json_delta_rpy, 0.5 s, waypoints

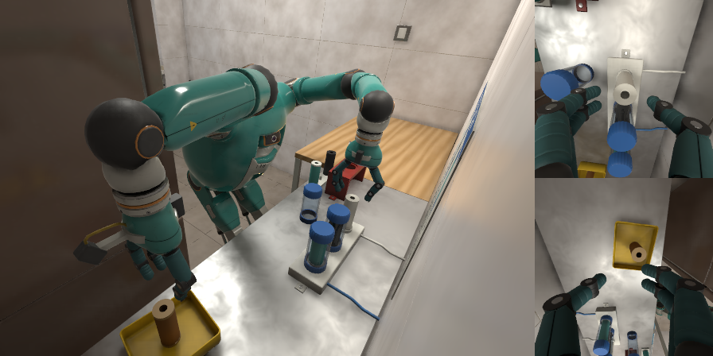R 415 -643 219, 0 3 -100, -100 3 0, 49, tips 0 -33 145, 12 32 146, -12 33 146. L 527 -133 166, 0 0 -100, 100 -2 0, 63, tips 0 41 145, 12 -39 146, -12 -39 146. Base. Camera 678 -773 565, -48 70 -52, 80 59 5

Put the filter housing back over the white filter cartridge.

{"right": {"position": {"x": 8.5, "y": -0.6, "z": 15.1}, "rotation": {"roll": -2.0, "pitch": -0.4, "yaw": -0.1}, "thumb": {"thumb_x": 0.0, "thumb_y": -0.5, "thumb_z": -0.1}, "index": {"index_x": 0.0, "index_y": -0.1, "index_z": 0.0}, "middle": {"middle_x": 0.0, "middle_y": 0.7, "middle_z": 0.0}}, "left": {"position": {"x": -75.5, "y": -0.7, "z": 21.7}, "rotation": {"roll": -0.1, "pitch": -0.2, "yaw": 36.7}, "grip": 0.51, "thumb": {"thumb_x": 0.0, "thumb_y": 0.6, "thumb_z": -0.1}, "index": {"index_x": 0.0, "index_y": -0.7, "index_z": 0.0}, "middle": {"middle_x": 0.0, "middle_y": -0.8, "middle_z": 0.0}}, "base": {"forward": -0.2, "left": 0.1, "turn_left": 0.0}}
